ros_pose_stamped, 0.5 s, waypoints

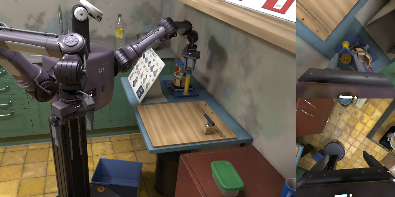R 406 -311 339, 0 0 -100, 0 -100 0, 110. L 157 772 202, 0 0 -100, -100 -6 0, 45. Base. Camera 1022 -732 842, -55 70 -46, 77 64 5
right_pose: {position: {x: 0.4059, y: -0.3110, z: 0.3389}, orientation: {x: 1.000, y: 0.000, z: -0.001, w: 0.000}}
right_gripper: {position: 0.1100}
left_pose: {position: {x: 0.1568, y: 0.7716, z: 0.2022}, orientation: {x: -0.726, y: 0.687, z: 0.000, w: 0.000}}
left_gripper: {position: 0.0450}
base: {forward: 0.0000, left: 0.0000, turn_left: 0.000}

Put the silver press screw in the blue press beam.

right_pose: {position: {x: 0.4051, y: -0.3113, z: 0.3391}, orientation: {x: 1.000, y: 0.000, z: -0.001, w: 0.000}}
left_pose: {position: {x: 0.1924, y: 0.7348, z: 0.2314}, orientation: {x: -0.751, y: 0.660, z: -0.001, w: 0.001}}
base: {forward: 0.0000, left: -0.0001, turn_left: 0.000}
